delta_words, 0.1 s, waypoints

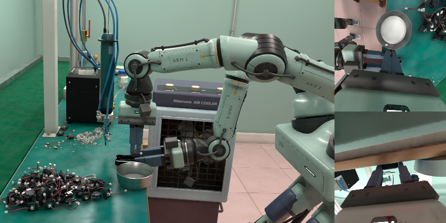R -46 433 970, -98 20 -4, 4 0 -100, 43. L -56 378 912, 0 100 0, -100 0 -7, 4. Camera 451, 2 28 96, 100 -7 0

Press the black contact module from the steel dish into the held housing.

R left 1 down 1 tipaway 0 close 4 L left 6 down 3 away 49 ccw 2 open 1
